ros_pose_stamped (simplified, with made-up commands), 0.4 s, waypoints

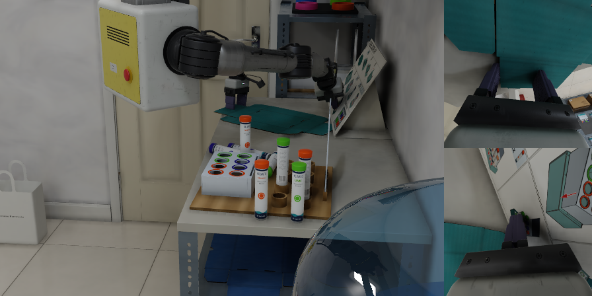R 760 41 917, 55 17 -82, 63 -73 27, 0. L 520 339 876, -10 -4 -99, -93 -36 10, 62. Base. Camera -741 -1607 1528, 49 80 -34, 85 -52 0
right_pose: {position: {x: 0.7602, y: 0.0409, z: 0.9170}, orientation: {x: 0.880, y: 0.367, z: 0.300, w: 0.030}}
right_gripper: {position: 0.0000}
left_pose: {position: {x: 0.5199, y: 0.3393, z: 0.8763}, orientation: {x: 0.823, y: -0.566, z: -0.029, w: 0.044}}
left_gripper: {position: 0.0623}
base: {forward: 0.0000, left: 0.0000, turn_left: 0.000}

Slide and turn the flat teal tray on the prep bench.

right_pose: {position: {x: 0.7643, y: 0.0282, z: 0.9118}, orientation: {x: 0.880, y: 0.365, z: 0.302, w: 0.038}}
right_gripper: {position: 0.0033}
left_pose: {position: {x: 0.5041, y: 0.3330, z: 0.8702}, orientation: {x: 0.829, y: -0.555, z: -0.040, w: 0.057}}
left_gripper: {position: 0.0599}
base: {forward: 0.0000, left: -0.0001, turn_left: 0.000}
